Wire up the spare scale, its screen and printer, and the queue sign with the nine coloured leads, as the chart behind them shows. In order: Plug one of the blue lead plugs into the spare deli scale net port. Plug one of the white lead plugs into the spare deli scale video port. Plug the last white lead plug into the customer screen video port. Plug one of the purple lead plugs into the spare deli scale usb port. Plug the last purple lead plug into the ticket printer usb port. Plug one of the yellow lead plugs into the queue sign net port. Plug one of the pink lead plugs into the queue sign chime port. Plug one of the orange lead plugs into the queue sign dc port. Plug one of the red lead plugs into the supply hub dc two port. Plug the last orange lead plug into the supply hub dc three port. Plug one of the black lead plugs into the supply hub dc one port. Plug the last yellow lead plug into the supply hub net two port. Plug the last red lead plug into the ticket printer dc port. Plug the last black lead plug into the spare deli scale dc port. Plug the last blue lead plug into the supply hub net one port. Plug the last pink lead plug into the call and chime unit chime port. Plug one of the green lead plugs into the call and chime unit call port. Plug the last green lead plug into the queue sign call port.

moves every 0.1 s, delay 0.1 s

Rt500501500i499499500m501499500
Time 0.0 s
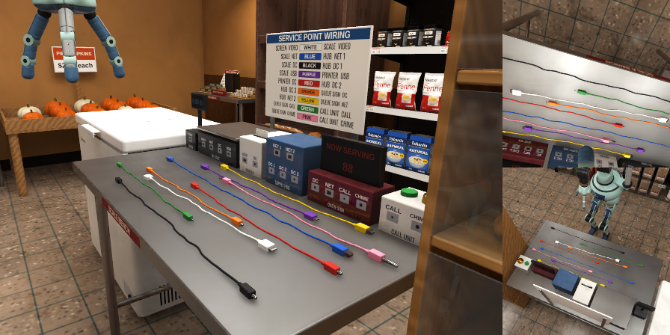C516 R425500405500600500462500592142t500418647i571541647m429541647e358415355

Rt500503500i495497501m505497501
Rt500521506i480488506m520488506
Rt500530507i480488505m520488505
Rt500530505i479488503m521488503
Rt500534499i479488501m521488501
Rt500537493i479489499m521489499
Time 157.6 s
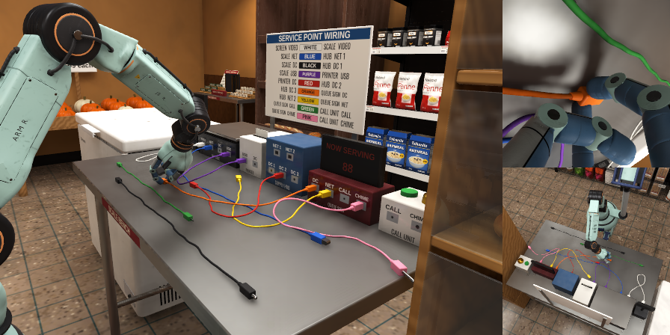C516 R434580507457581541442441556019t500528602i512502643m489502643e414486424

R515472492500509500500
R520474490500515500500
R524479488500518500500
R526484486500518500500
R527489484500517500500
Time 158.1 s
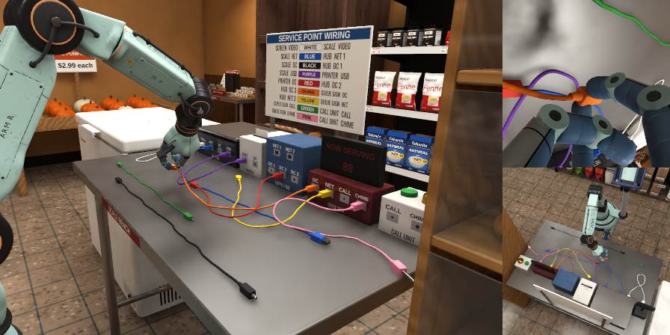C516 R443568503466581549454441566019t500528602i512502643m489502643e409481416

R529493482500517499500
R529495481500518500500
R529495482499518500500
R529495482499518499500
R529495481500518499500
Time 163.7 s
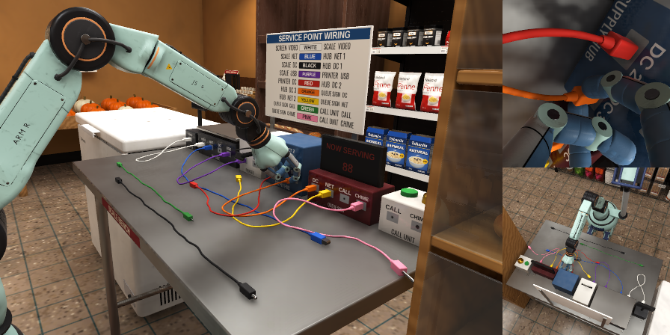C516 R522571486552577536563436545018t500528602i511499642m488499641e422489420

R500500500
hold
Rt500500499i500503498m500503498
Ri508504499m492504499
Ri508504499m492504499
Rt500500501i508504498m492504498
Ri506507502m494506502
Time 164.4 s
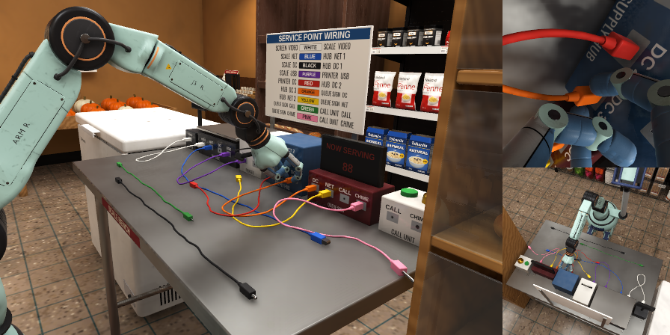C516 R522571486552577536563436545028t500528601i518503641m482503640e422489420

Rt500500502i501506505m499506505
Rt500500501i496503504m504503504
Ri496502503m504502503
Ri498501502m502501502
hold
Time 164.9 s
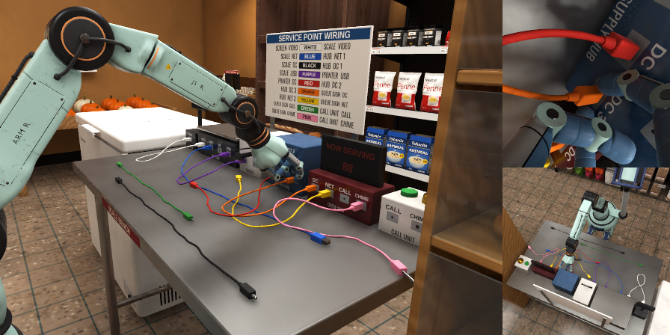C516 R522571486552577536563436545031t500529602i518510645m482510645e422489420

Ri500501502
Ri500502502
hold
R499499499i500503501
R490493491500502500500i500504501
R481488480500505501500i501504500
R477488470500510501500i501500499
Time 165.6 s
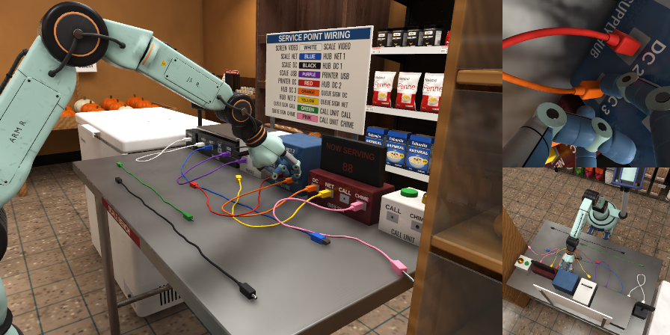C516 R519569483553577535564436543032t500529602i518513648m481510646e420487418

R478490463500516501500i500498499
R482491460499519501500
R486491459499519501500i500498500
R489490456499519501500
R491491456499519502500
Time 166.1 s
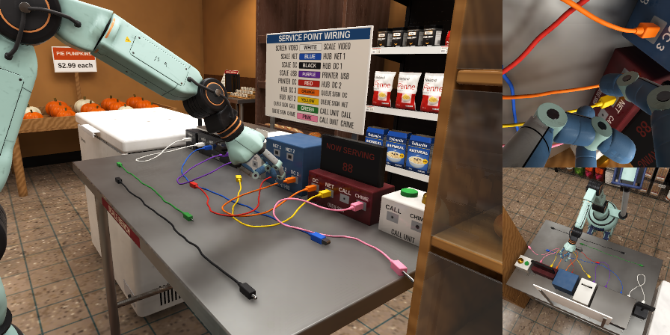C516 R509564461561577518574437521031t500528602i518511647m481510646e406479409

R491493456499519502500
R491494456499519501500
R492496455500519501500
R492499454500520501500
R492500454499520501500
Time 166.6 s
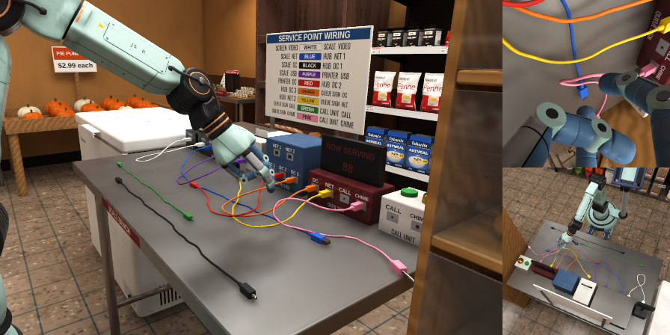C516 R504560436561579497579438494031t500528602i518510647m481510646e396475403

R492500455499519501500
R492500455499519501500
R492500454499520501500
R492501454499520501500
R492503454500520501500
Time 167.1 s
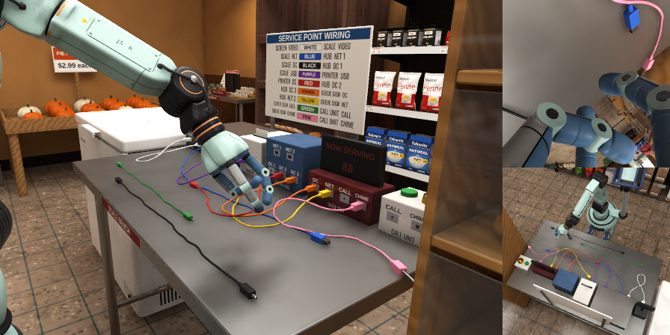C516 R500561411555580475572439466031t500529602i518510647m481510646e391474402

R492506454500520501500
R492508455500519501500
R492510456500519501500
R493512459499519501500
R495518471499518501500
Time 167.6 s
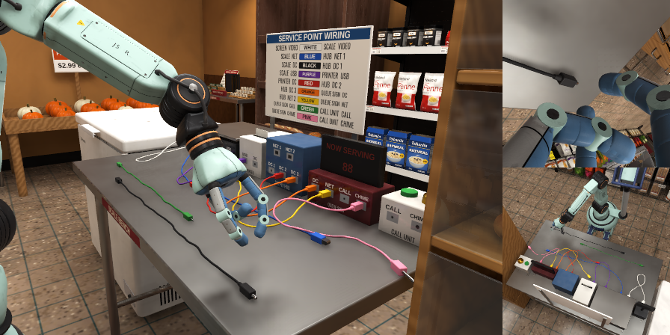C516 R495565386542581458556441442031t500529602i518510647m481510646e391474403

R498523486500514501500
R500516495500508500500
hold
hold
R500500500
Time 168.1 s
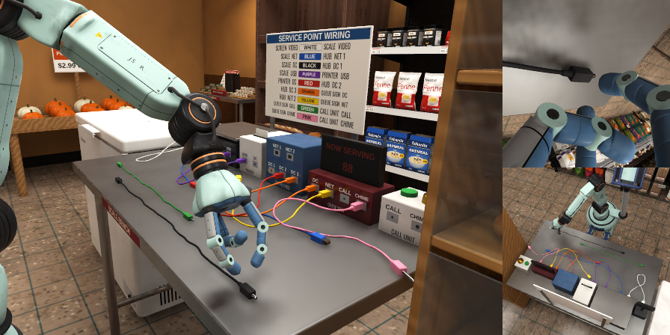C516 R494572379534581452546441433031t500528602i518510647m481510646e399476404

R500502499
R500509498
R501517497500499501500
R501520497
R500517498
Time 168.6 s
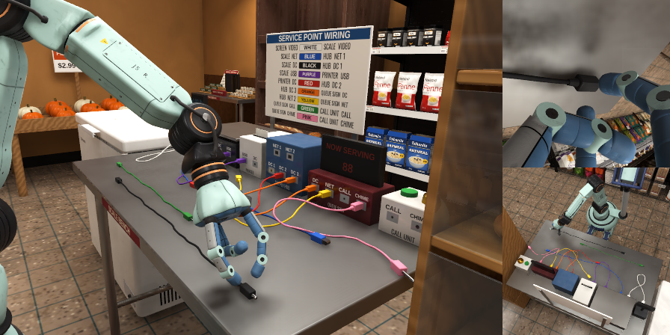C516 R494577378534581452547441434031t500529602i518510647m481510646e401476404

R500510499
hold
hold
hold
Ri487493497m513493497
Ri483490490m517491490
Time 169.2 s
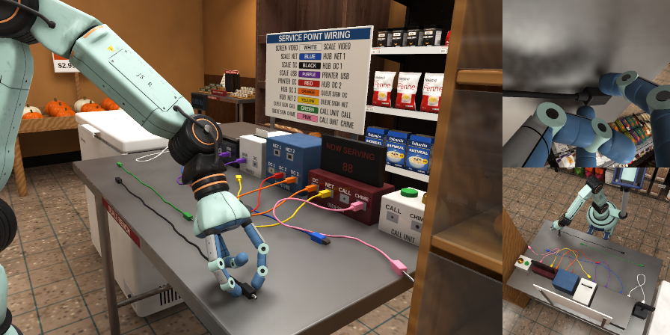C516 R494580378534581452547441434031t500529602i518510647m482510646e404477404

Ri483490490m517491490
Ri483491489m517492489
Ri481495489m519496489
Ri481496489m520499489
hold
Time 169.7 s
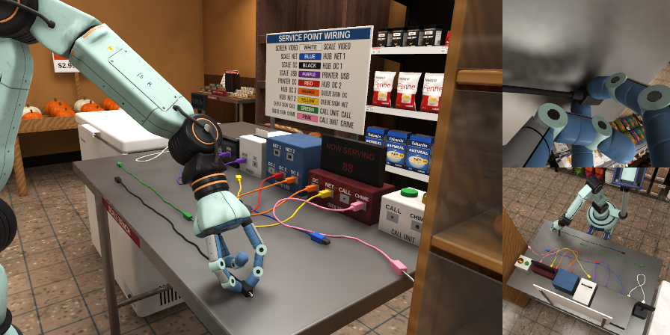C516 R494580378534581452547441434019t500528603i512503643m489501642e404477404

Rt500500499
Rt500499498
hold
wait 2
R499489505500499500500
R498476511500497500500
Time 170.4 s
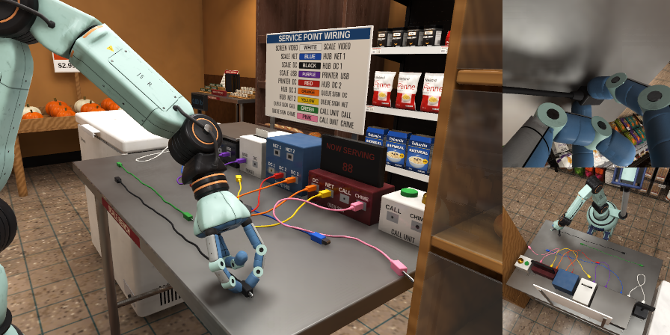C516 R494580378534581452547441434018t500527600i512503643m489502642e404477404

R499471520500492500500
R501471529500486500500
R502476536500483500500
R501481542500483500500
R500487544500483500500
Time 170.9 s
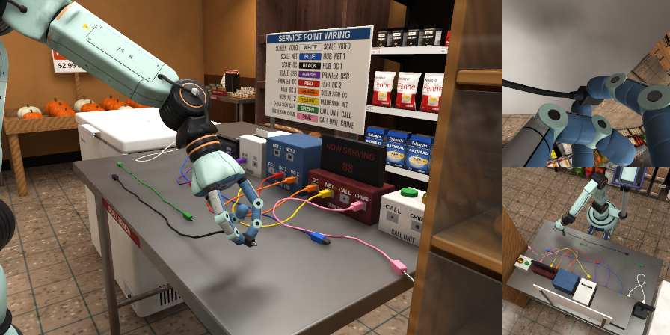C516 R494565393544581461560441446018t500527601i512503643m489502642e393474403

R500489547500482500500
R499492547501482500500
R499495547501482500500
R499497547501482500500
R500499548501482500500
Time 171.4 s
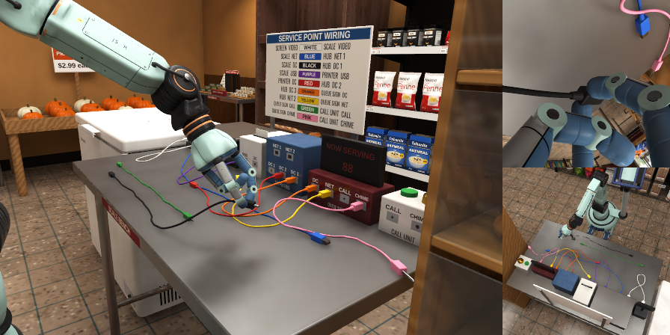C516 R494561420554581477574441469018t500527600i512503643m489502642e389473400

R500500548501482500500
R500501547500482500500
R499501548500482500500
R500501547501483500500
R500502547501482501500
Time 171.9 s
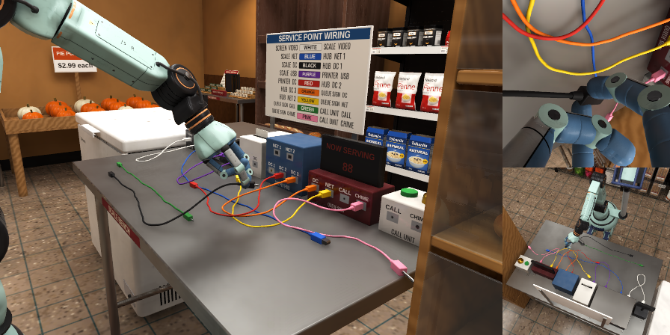C516 R493560447559581496580441496018t500527601i512503643m489502642e393474401

R500503547501482501500
R500505546501483500500
R500507546501482500500
R502509546501482500500
R506510543501483500500
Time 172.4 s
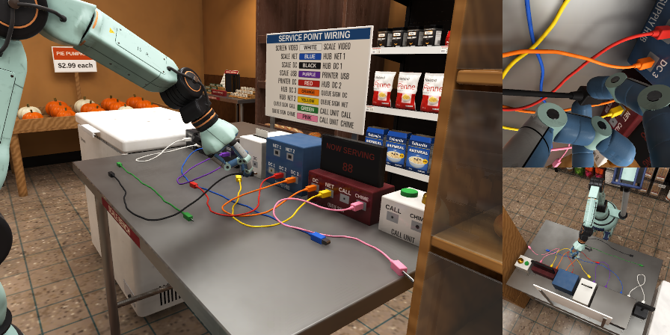C516 R493563473556581515578442522018t500527600i512503643m489502642e400477407

R514511540501482500500
R521511534501482499500
R525510525501485499500
R523508517501489500500
R515504509501494500500
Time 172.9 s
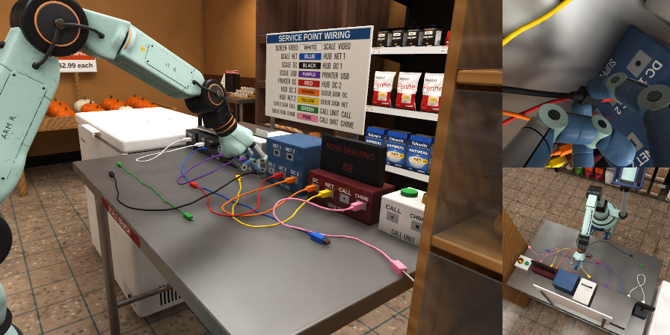C516 R502568492549581532568442545018t500527601i512503643m489502642e412483417

R505501502
hold
hold
hold
hold
R498503509500499499500
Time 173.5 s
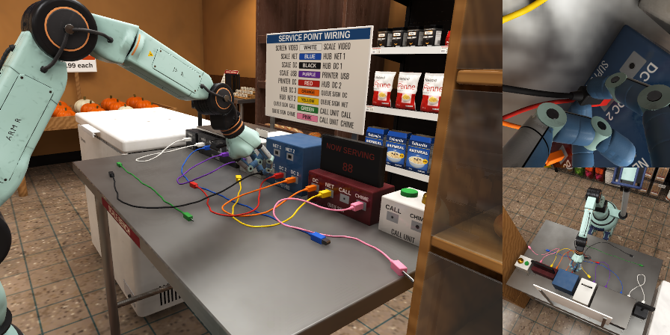C516 R504569494548581534566441546018t500527600i512503643m489502642e415485419

R496506518500497498500
R496507520500497499500
R497505516501497499500
R500503511
R502501507
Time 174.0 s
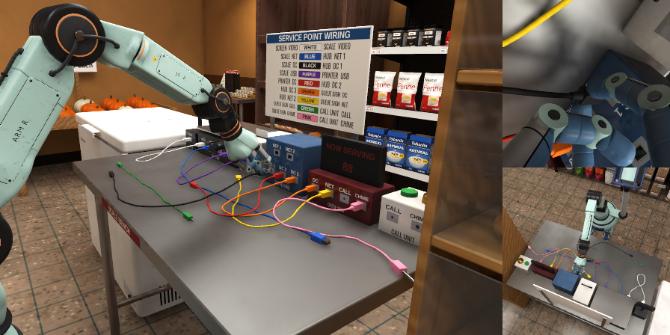C516 R503571502548580537563440549018t500527600i512503643m489502642e416487423

R504501504
R505500503
R506500504
R505500504
R505500504
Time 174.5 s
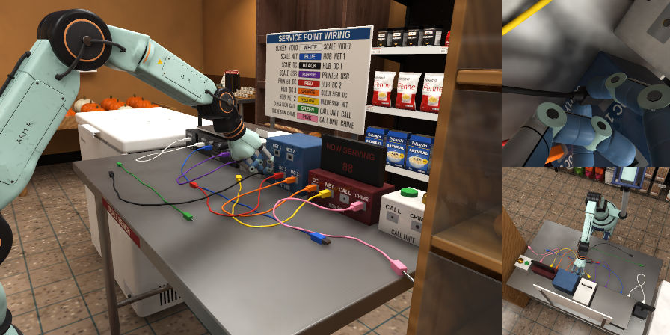C516 R505572504548580537563440549018t500527600i512502643m489501642e419489425

R506500504
hold
R503501502
hold
R502501502
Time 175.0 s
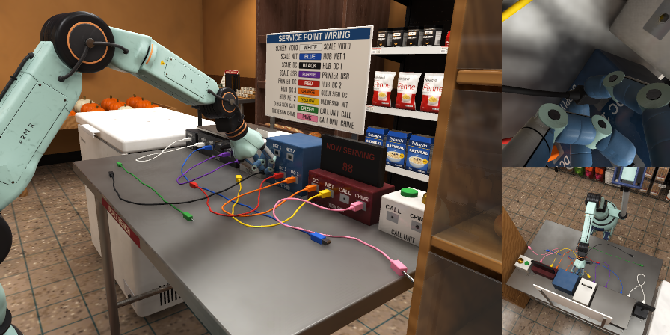C516 R506571505548580537563440549018t500527600i512500642m489499641e419490426

hold
R505501504500501500500
R507500506500503500500
R508500507500503500500
R509501507500503499500
hold
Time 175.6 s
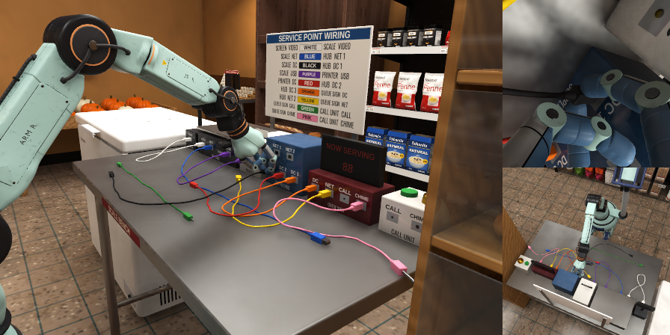C516 R508571506549580535564440547019t500527600i512496640m489496639e420491427

hold
R504501503
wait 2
R502501502
R500501500
R498501499
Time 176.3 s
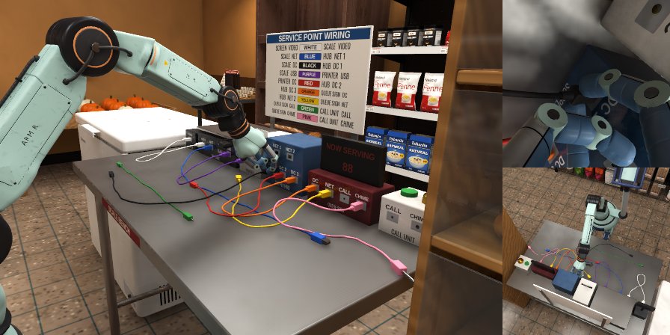C516 R509571507550579534565439546019t500527600i512496640m489496639e421491428

R498501499
R499501499
hold
hold
hold
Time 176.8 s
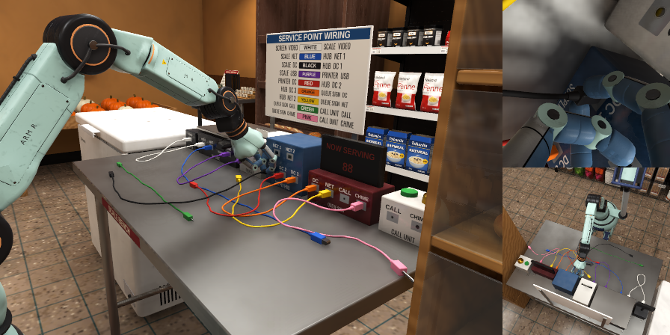C516 R508571506550579534565439546018t500527601i512499642m489499641e420490427

Rt500500499i500503498m500503499
Ri508505499m492505499
Ri508505499m492505499
Rt500501501i508505498m492505498
Rt500501502i508507502m491507503
Ri503506505m497506505
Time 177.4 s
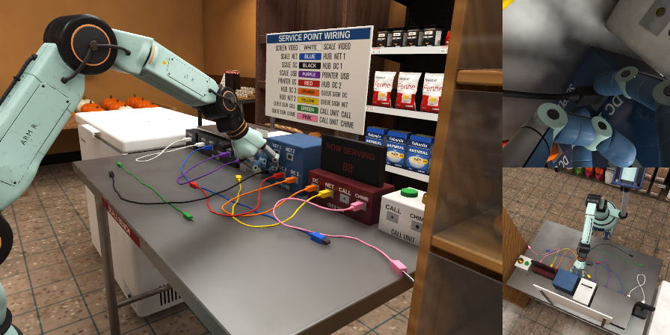C516 R508571506550579534565439546030t500528600i520505640m480505639e420490427

Rt500500502i497503504m502503504
Rt500500501i496502503m503502503
Ri496502503m502501503
hold
Ri499504503m501502502
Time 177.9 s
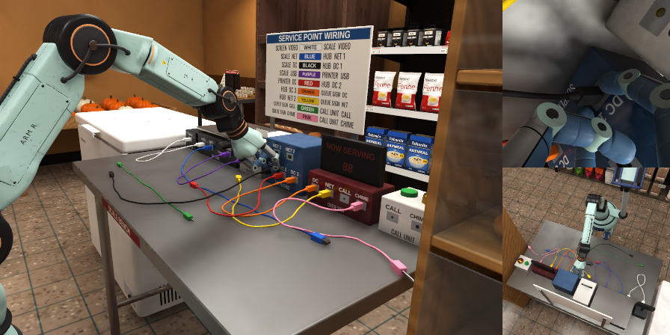C516 R508571506550579534565439546033t500528602i520510646m480510646e420490427

Ri499505502m501503502
R499499500i500506501m501504501
R492494497500499501500i501507499m501505500
R485489493500496501500i502507498m500504499
R485490495500491500500i502500498m499500499
R490493500500486500500i501496500m499497499
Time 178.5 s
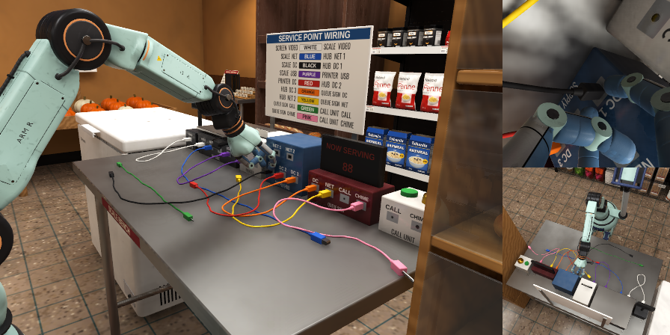C516 R504569504549580536564440548036t500528602i519516647m481514647e417488424

R492496503499483501500
R491498504499483501500i499497501m500498500
R491499504500483500500
R491500504500483500500
R491501505500483500500
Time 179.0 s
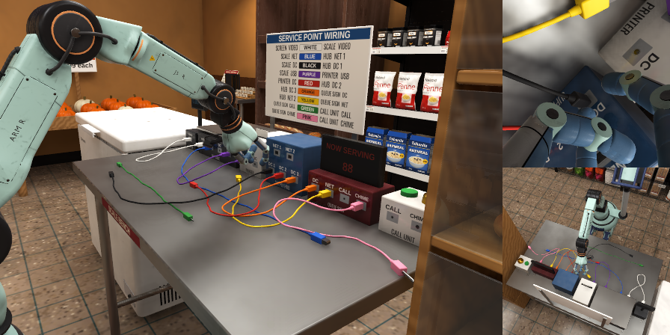C516 R498567506536580548547440565034t500528602i520512647m480511646e416486421

R491502505500482500500
R491502505499482500500
R491502505500483500500
R491502505500482501500
R491502505500482501500
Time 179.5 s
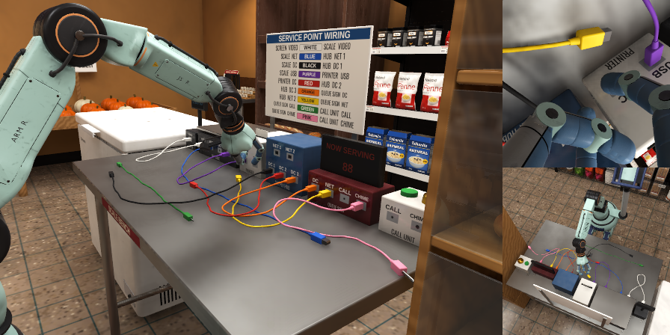C516 R492567509518580557523440577033t500528602i520512647m480511646e418487421

R493504504500483500500
R496507503500483500500
R498509502499483501500
R500510501499484501500
R500507500500490500500
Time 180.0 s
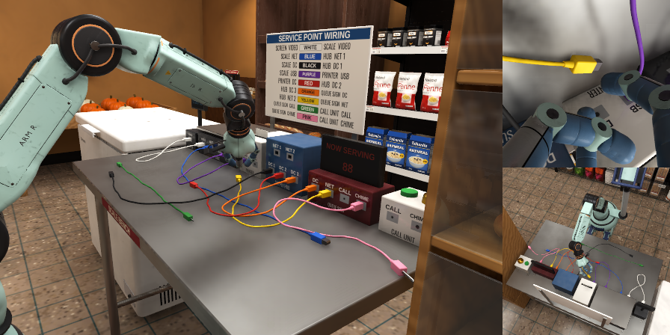C516 R488570511498581559497441581033t500528602i520512647m480511646e424492424

hold
hold
hold
R499509503500499500500
R498518506500498500500
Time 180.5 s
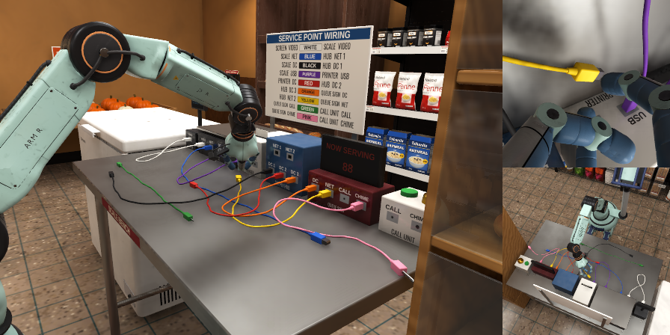C516 R488572511493581558490441580033t500528602i520512647m480511646e427494425

R498520505
R499517502
R500510500500500500500
hold
hold
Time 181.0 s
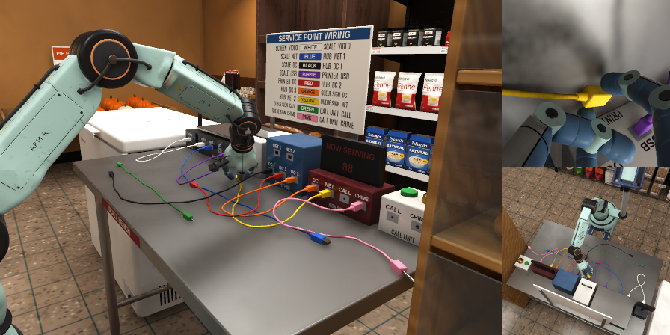C516 R487580513491581558488441580033t500528602i520512647m480511646e429497428

hold
Ri489493498m512493498
Ri483490491m517490491
Ri483490490m517490490
Ri482492489m517492489
Ri481495489m519496489
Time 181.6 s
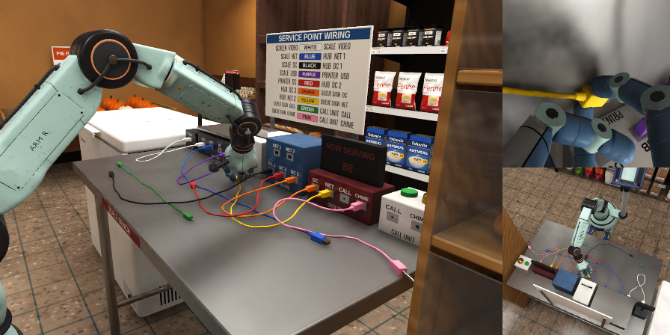C516 R487580513491581558488441580022t500528602i514504644m487503643e429497428

Ri480497489m520498489
R500501500m520499489
hold
hold
R501488495500501500500
R502476489500503500500
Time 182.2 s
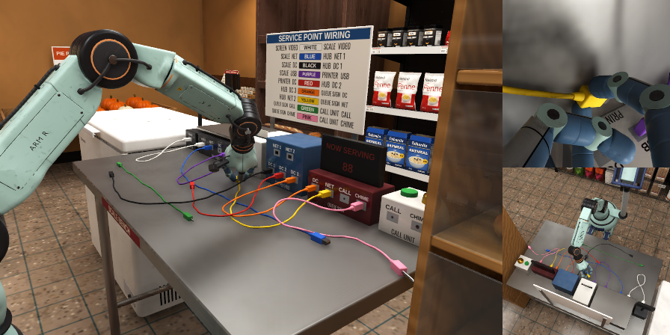C516 R487580512491581558489441580021t500528602i513503643m487503643e429497428

R502472481500510500500
R503475475500515500500
R505477472500517500500
R508479470500518500500
R510481470499518500500
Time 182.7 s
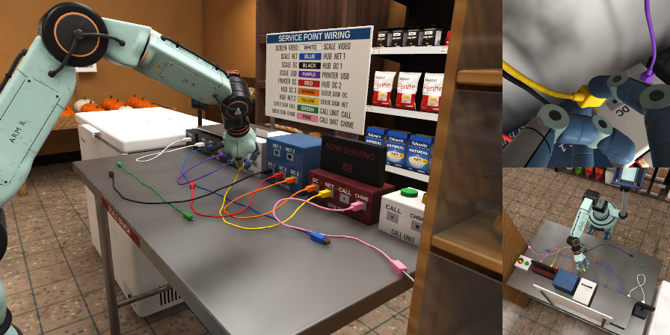C516 R490566500506581559508441580021t500528602i513503643m487503643e420487419

R512483470499518500500
R513483469500518500500
R513484469500518500500
R513484470499518500500
R513484471499518500500
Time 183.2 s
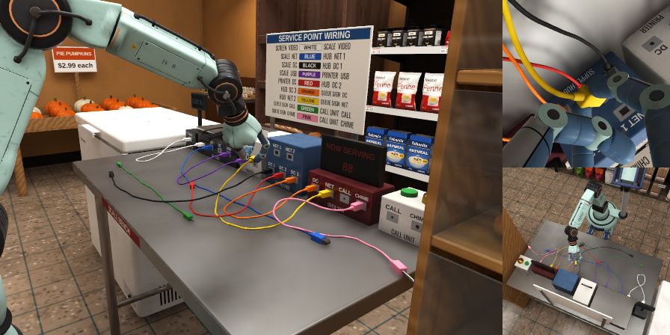C516 R497557483525581553535441573021t500528602i513503643m487503643e410480411

R514487476500518500500
R516490483500518500500
R520495492499518500500
R523500502499517500500
R523504510500516500500
